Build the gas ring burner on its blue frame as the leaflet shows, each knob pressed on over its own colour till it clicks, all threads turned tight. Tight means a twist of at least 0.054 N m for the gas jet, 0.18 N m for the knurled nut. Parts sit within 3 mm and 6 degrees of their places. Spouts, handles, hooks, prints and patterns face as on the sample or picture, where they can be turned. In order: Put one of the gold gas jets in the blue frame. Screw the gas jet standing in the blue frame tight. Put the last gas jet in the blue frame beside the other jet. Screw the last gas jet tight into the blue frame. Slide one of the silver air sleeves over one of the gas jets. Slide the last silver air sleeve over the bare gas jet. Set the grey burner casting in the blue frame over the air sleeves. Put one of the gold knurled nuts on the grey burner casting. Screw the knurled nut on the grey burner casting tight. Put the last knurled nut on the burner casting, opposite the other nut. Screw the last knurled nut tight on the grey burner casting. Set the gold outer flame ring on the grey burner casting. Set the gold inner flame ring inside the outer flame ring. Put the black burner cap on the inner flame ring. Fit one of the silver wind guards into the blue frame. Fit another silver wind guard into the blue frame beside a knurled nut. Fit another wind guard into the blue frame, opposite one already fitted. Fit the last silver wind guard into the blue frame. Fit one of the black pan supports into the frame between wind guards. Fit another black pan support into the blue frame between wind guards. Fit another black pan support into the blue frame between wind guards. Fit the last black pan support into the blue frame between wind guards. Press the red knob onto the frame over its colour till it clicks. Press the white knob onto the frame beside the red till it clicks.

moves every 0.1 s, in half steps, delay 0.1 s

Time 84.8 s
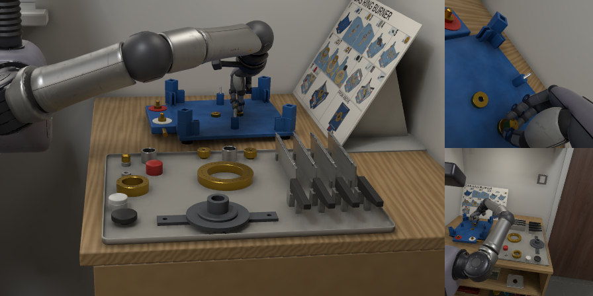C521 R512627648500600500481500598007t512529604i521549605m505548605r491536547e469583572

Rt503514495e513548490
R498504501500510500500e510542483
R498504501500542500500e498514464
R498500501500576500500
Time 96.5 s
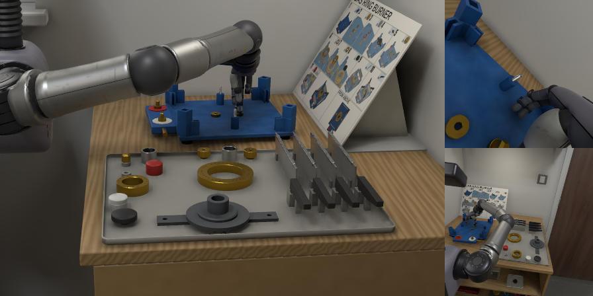C521 R512628656500600499502501600056t509498604i520567605m505567605r492534556e471587574

R519498518t511522500
R516498517t509525499
R509498516t505528498
Rt502530497
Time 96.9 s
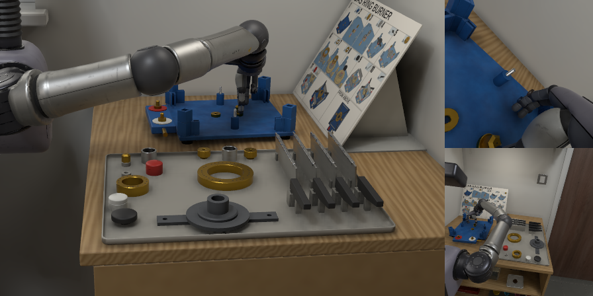C521 R515628656500600499502501600057t519498604i520567605m505567605r492534556e471588577

Rt500532497
Rt501531496
Rt500510498
Rt496489502
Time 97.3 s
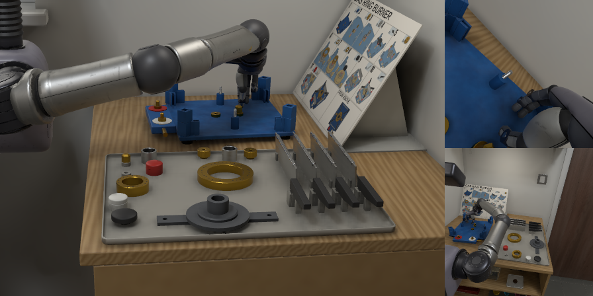C521 R515628659500600500502500600026t518529601i520567605m505567605r492534556e471588578

Rt495483503
R499498498t496486502
R501498497t498492501
R500498496
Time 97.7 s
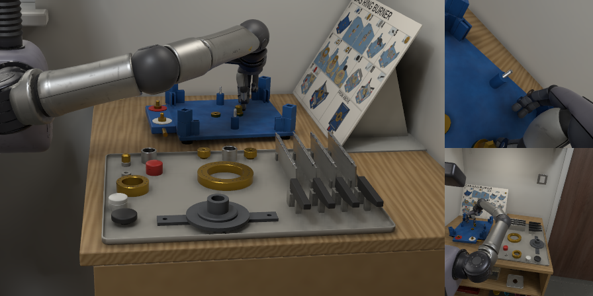C521 R515628658500600500502500600041t513513604i520567605m505567605r492534556e471588578

hold
hold
hold
R505498485t500505500i500496500m500496500
R508498468t500508500i500492500m500492500
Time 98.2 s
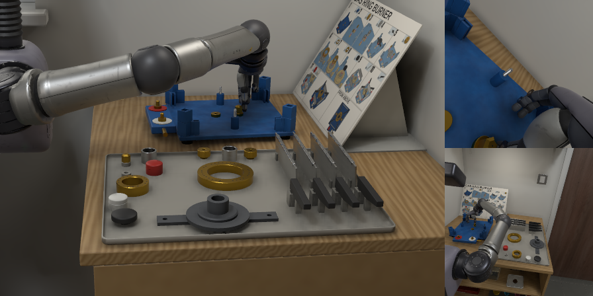C521 R516628657500600500502500600044t513511605i520567605m505567605r492534556e471588577

R504498457t500508499i500496500m500496499r500500499e499508461
R492498456t500502500i500498500m500497500r500501500
R478498464t500503500i500495500m500495500r500500501
R470496471t500503500m500496500r500500501
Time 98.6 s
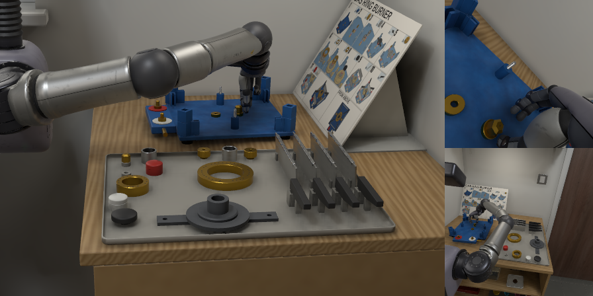C521 R516628651500600500502500600031t513518604i520562605m505561605r492534555e471589570

R475496482t500501500i500499500m500499500
Rt501512497i499495498m500494498r500500498
Rt500502500i500499500m500499500r500500499
Rt500506498i500496499m500497499r500500499
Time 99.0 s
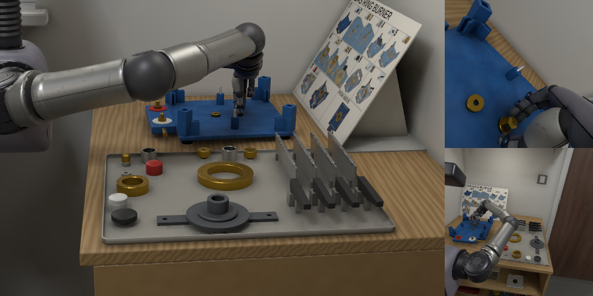C521 R513628648500600500502500600022t513522604i520557605m505557605r492534556e470588566

Rt501513496i499492498m500493498r500500498
Rt499497501i500501501m500501501r500500501
Rt499493502i500503501
Rt499491503i501504501m500505502
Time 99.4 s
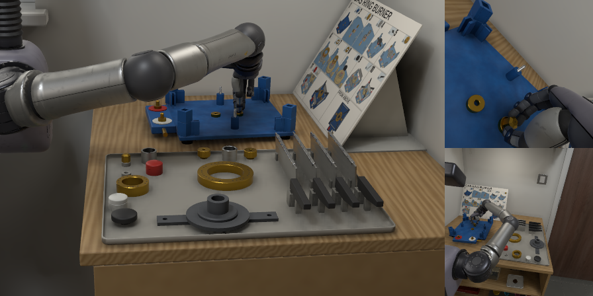C521 R513628648500600500502500600015t513527603i520555605m505554605r492534555e470588566

R498498505t500496501i500502500m500502500
R496498506
Ri500499500
hold
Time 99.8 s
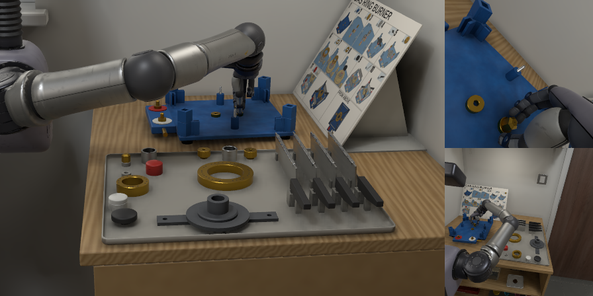C521 R513628648500600500502500600023t512521605i520558605m505557605r492534556e470588566

hold
R498500501500498500500t500503500i500497500m500498500
R499500503500494500500t500505500i500495500m500496500
R499498503500492500500t500505500i500494500m500496500
R499498503500492500500t500505500i500494500m500495500
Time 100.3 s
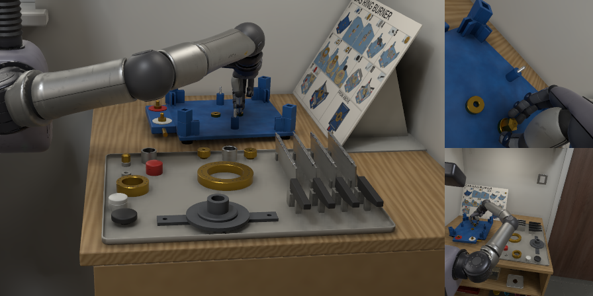C521 R513628648500600500501500600016t513525605i520553606m505554605r492534556e470588567

R496498502500492500500t500505500i500494500m500495500
R498500501500498500500t500500499i500499499m500495500
R498500501500526500500t500499499m500497500
R498500501499562498500t501510497i499494498m500497498r500500499
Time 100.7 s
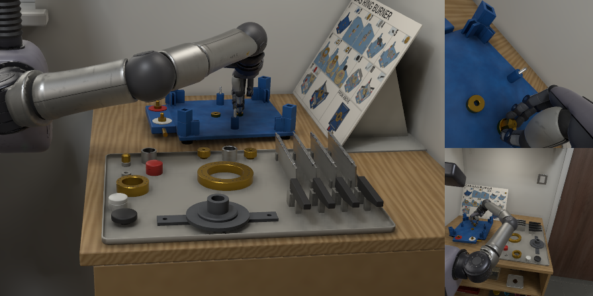C521 R513628648499600500498500600011t513526605i520550606m505550606r492534556e470588567

R497498499499594498500t502517495i498491498m500496497r500500497e470434469
R497498499499612498500t502517495i498491498m499495497
R498498501502620499500t502517495i498490497m499493497r500500498
R499498503502624499500t502519493i497488495m499492496r500500498e448388551
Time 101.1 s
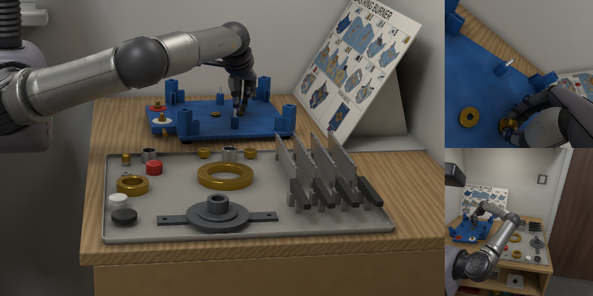C521 R513628648500600499540501592008t512529604i521549606m505550605r492534553e466579564

R499498503502626499500t503520492i497488495r500500498
R501498502502630499500r500500498
R501498502502632499500t505520492r500500498e454442613
R502498499501634497500t504515495i498491497m501495498r500500498
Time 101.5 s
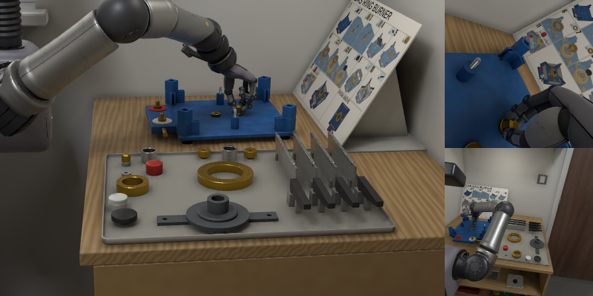C521 R512628648499600499594501534006t511529604i520549605m504548604r492534551e455559580

R502498499501634497500r500501498
R502498499501632497500t505517494i498490497r500501498e487516617
R500498500500624500500t506520492i497489495m500494497
R501498502500612500500t508521491r500501499
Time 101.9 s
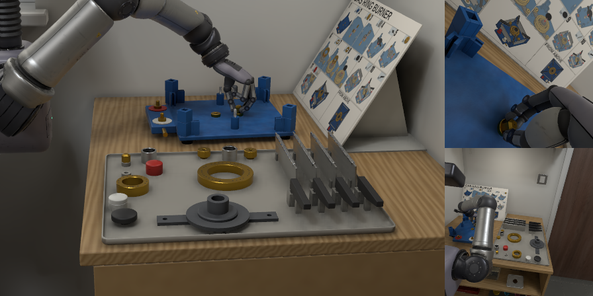C521 R512628648500600500595500468006t509528604i521548606m505547604r492535548e452558595

R499498503500580500500t510521492r500501499
Rt512521492i498492497
hold
Rt514520492m499493497
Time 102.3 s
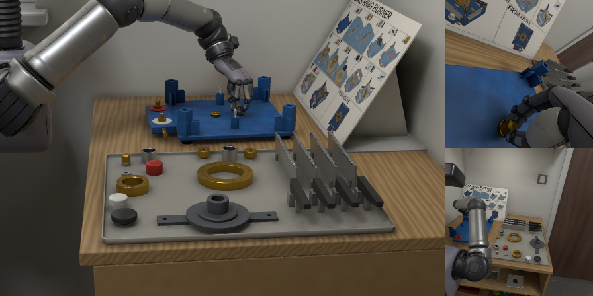C521 R513628648501600499567499426004t506530603i520546605m506548604r492536547e452564607

R498498501501502502500
Rt515520492i498491496
hold
R501498502t510512496i498494498m500496498
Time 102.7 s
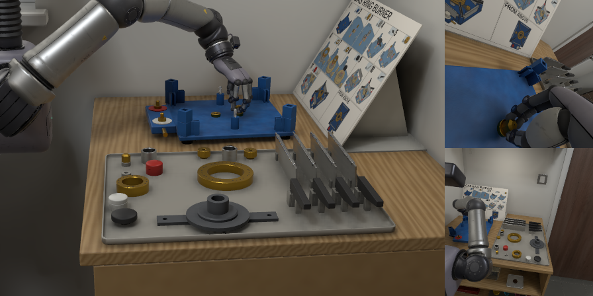C521 R512628648501600499565499424004t507530604i521547605m505547604r492536547e452564607

R501498502503498501500t501502500i499499500m500499500
R501498502503496501500t499499500i500501500m500502500
R501498502503494503500t500498500i500503500m500503500
R499500503501494502500t501497500i500504500m500504500
R498500501501494502500t503495500i500507500m500506500r500499501
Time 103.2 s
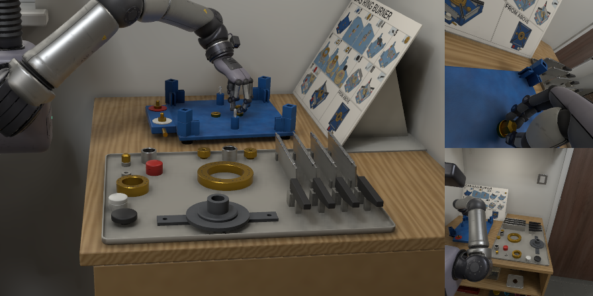C521 R513628648501600500567500426010t505527604i520549605m505550604r492536547e452564606

R498500501500484500500t506494500i500507500m500505501r500499504
R498500501501456502500t506496500m500504501r500499504e501480462
R498498501500426500500r500499505
R498498501500400500500t502500500r500499504e504466413
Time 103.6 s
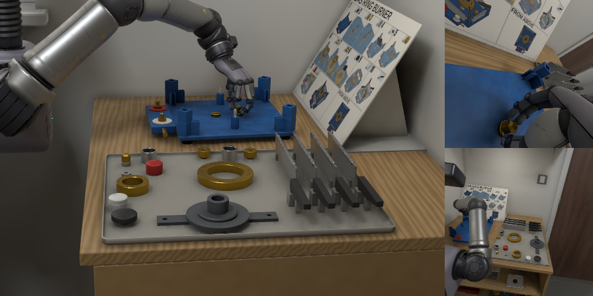C521 R513628648500600500577500436022t511521604i520556605m505556605r492535551e452561602

R498498501500384500500m500501500r500499504
R496498502501376502500
R496498502500374500500t501500501e526510382
R496498502500374500500
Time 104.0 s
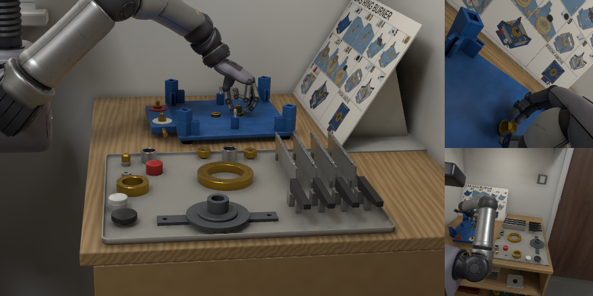C521 R513628648499600500600501497022t512521604i520556605m505557605r492533555e454558584

R498500501500374500500
R500500500502374499500
R500498500502374499500e555604414
R502498499502374499500
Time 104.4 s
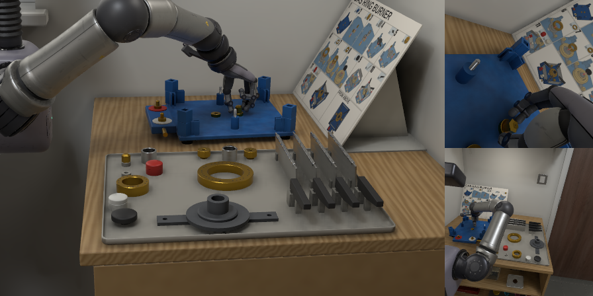C521 R512628649499600499582501558023t513521605i520556605m505557605r492533555e459565571

R501498497501376497500
R499500498501384497500
R498500501502404499500
R496500502502440499500
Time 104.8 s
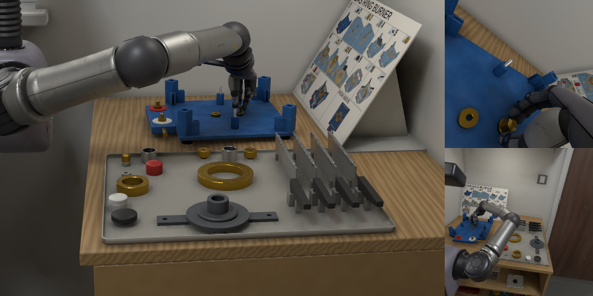C521 R513628648500600500518500598023t513521605i520556605m505557605r492533555e469586565

R497498503
hold
hold
hold
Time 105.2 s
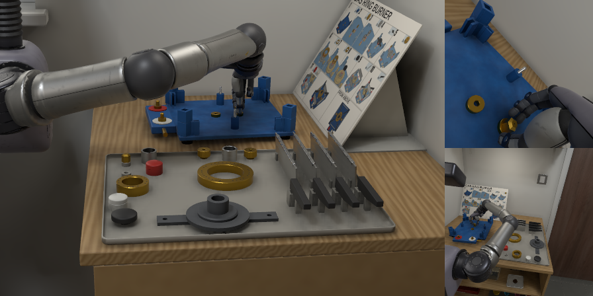C521 R513628648500600501499499600023t513521605i520556605m505557605r492533555e470588567

R498500501500498500500t500504500i500498500m500498500
R498498501500494500500t500506500i500495500m500495500
R498498501500492500500t500506500
R499498503499492498500t500506500i500495500m500495500
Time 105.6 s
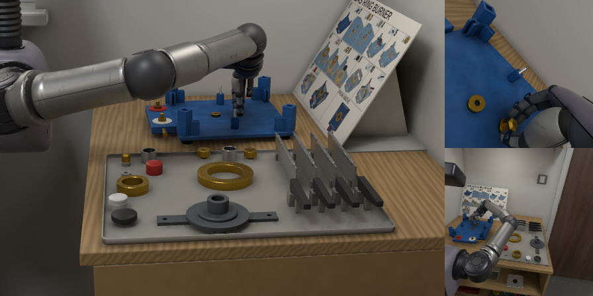C521 R513628648500600501496499600014t513526605i520553605m505553605r492533555e470588567

R499498503499492498500i500495500m500495500
R498500501500498500500t500500499i500495500m500495500
R498500501498524501500i499500500m500495500e496496486
R498500501498556501500t500508498i499497499m500499499
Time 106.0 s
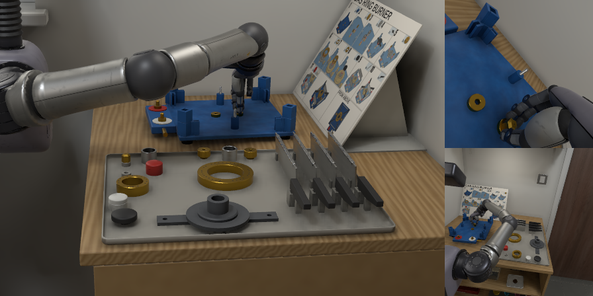C521 R513628648500600501494499600010t513526605i521550606m505548606r492533555e470588568

R498498501500586500500t501516496i498494498m500497498r500501498
R498498501500606500500t502522493i498490497m499493496r500500497
R498498501502616499500t503517495i498491497m499493497e455398506
R499498503502620499500t506516495m500492496r500500498
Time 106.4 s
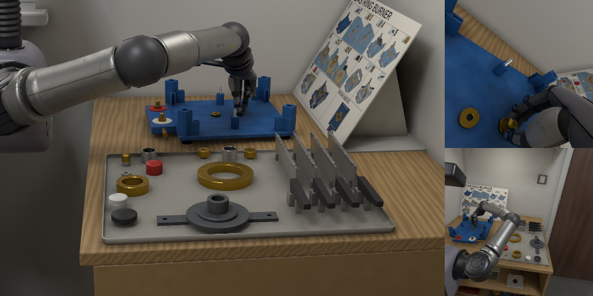C521 R512628648500600499542501591007t508529604i520549606m505549605r492534553e467581564

R499498503502620499500t509516495r500500498e445394565
R501498502502620499500t510518494m500492496r500500498
R502498499502612499500t510516494i498493497r500500498e455434593
R502498499502600499500t511518494i498493497m499490495r500500498
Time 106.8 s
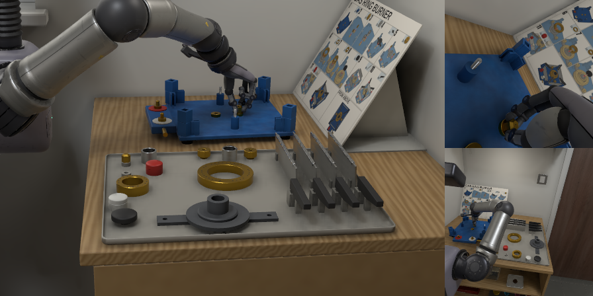C521 R512628648500600500589501545006t507530604i520547605m505550605r492534551e458563572

R502498499502568499500t512519493i498491496r500500498
Rt511521491i498489495r500501498
Rt512521492m500495498
Ri496488495m500498499r500501499
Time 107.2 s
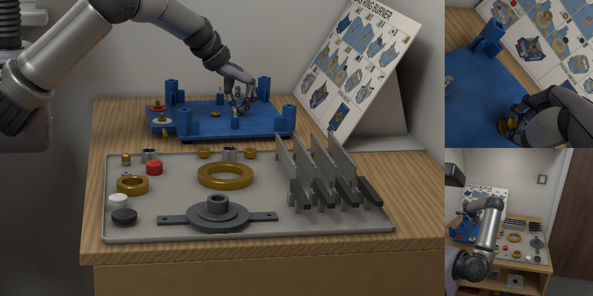C521 R512628648500600500600500509001t508531604i522548605m504543602r492535548e453557584

Rt512520491r500501499
hold
R500496504t507511497i499493498m500499500
Rt501500500i501500500m500499500r500499501
R500494504t500499500i501501500m500501500
Rt501498500i500503500m500503500
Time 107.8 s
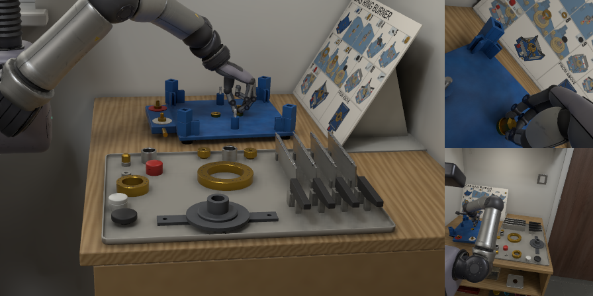C521 R513628648501600500600499508004t507530604i521549606m504543603r492535548e453557584

Rt501497500i500504500m500505500
Rt502493500i500508500m500510501r500500502
Rt504491500i499506500m501514502r500499504
Rt504493500i499504500r500499505
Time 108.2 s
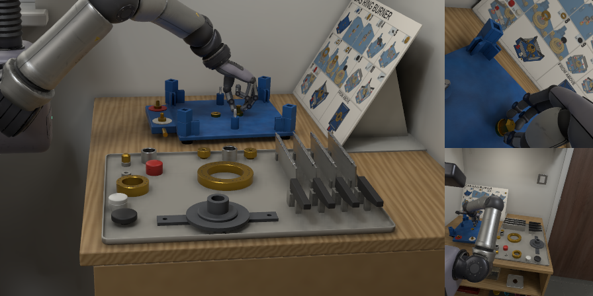C521 R513627648500600500600500508013t508526604i521554605m504549603r492534549e453557584

Rt503498500m501505501r500500504
Rr500500503
R498500501
hold
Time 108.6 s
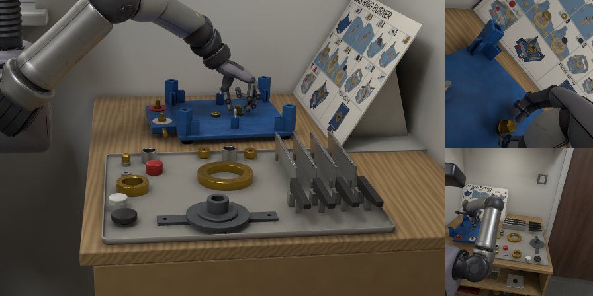C521 R513628648500600500600500509025t512520604i521558605m505559605r492534555e453557584

Rr500500501
Ri499500500
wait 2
R498482501t501498501i500502500m500502501
R497464499
R492444491500490500500t500499500m500501500e491488469
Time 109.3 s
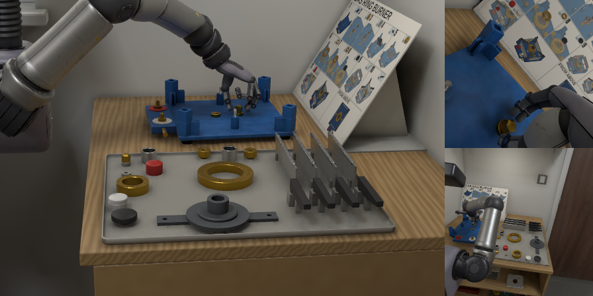C521 R512625648500600500600500509028t513519605i520559605m505560605r492534556e453557584

R482436479500476500500e489488444
R465444458500452500500e486492401
R449460437500430500500e486508365
R434472417500408500500e485534332
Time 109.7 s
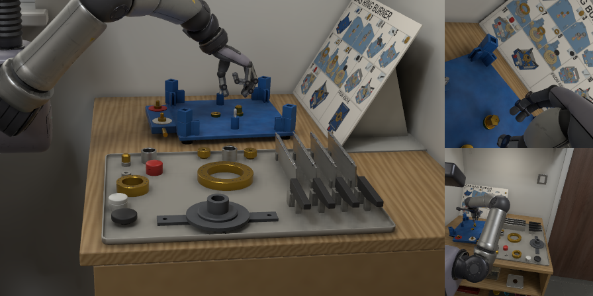C521 R508616642500600500595500531028t512519605i520560605m505560605r492534556e450555570

R425478406500394500500e484566320
R421480401500388500500e484590329
R418482400500386500500e480604350
R418488400500384500500e478604377
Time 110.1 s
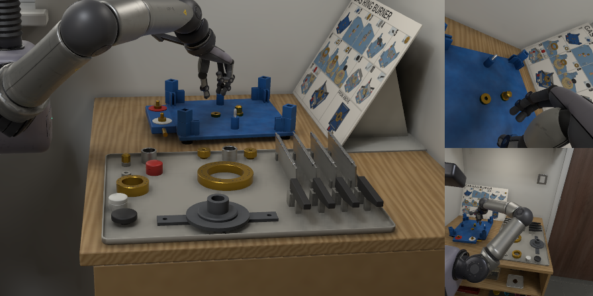C521 R497613628500600500566500575028t512519604i520560605m505560605r492534556e448563547

R418494400500384500500e475596404
R418498400500382500500e477582430
R418502400499382503500
R418510400499382503500
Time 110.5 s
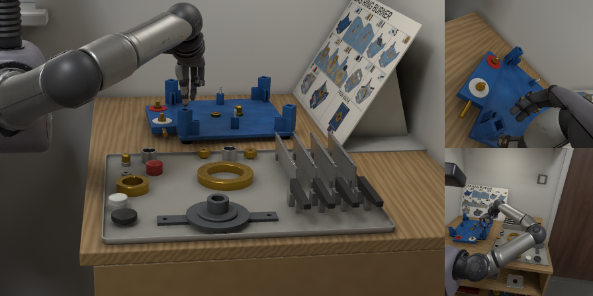C521 R482612609501600500497500600028t512519604i520560605m505560605r492534556e443582527

R418520400499384503500
R418530400499386503500
R422534403499388503500
R430534412499398503500
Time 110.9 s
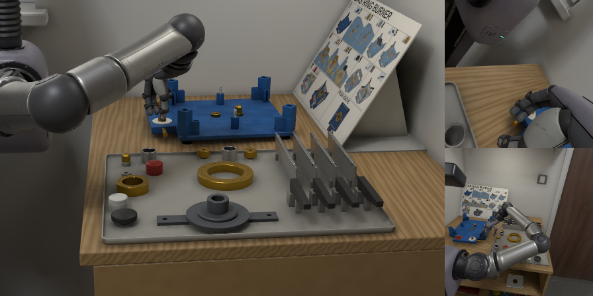C521 R468617592501600501436500577028t512519604i520560605m505560605r492534556e439589522

R439530424499410503500
R452524442496430502500
R465518458496450502500
R479510476496472502500
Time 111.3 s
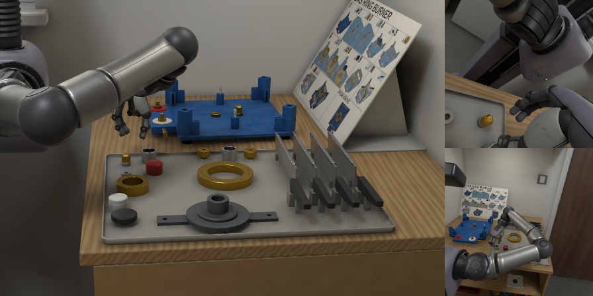C521 R460621582501600501411500545028t512519604i520560605m505560605r492534556e436592519

R489504489498486501500
hold
hold
hold
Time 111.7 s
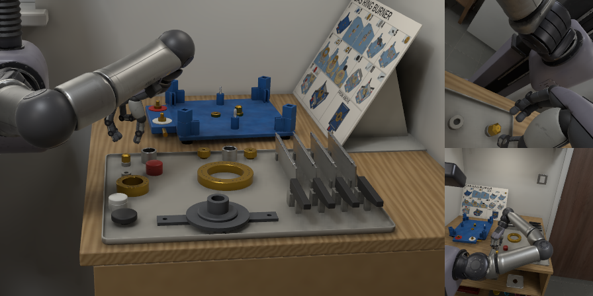C521 R458622580500600500407500537028t512519604i520560605m505560605r492534556e436593519

hold
R501500502
R499506503500502500500
R497518503499504503500
R495530504499506503500
R495540504
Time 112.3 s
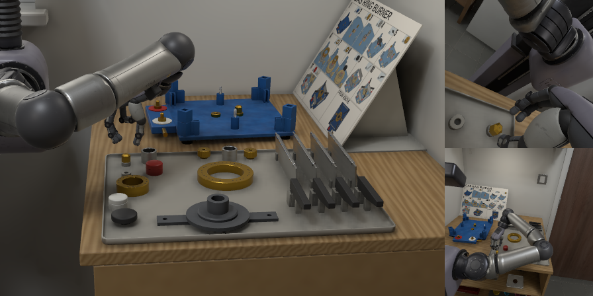C521 R458624580499600500408500538028t512519604i520560605m505560605r492534556e435594519

R497542503500504500500
R496536502
R498524501
hold
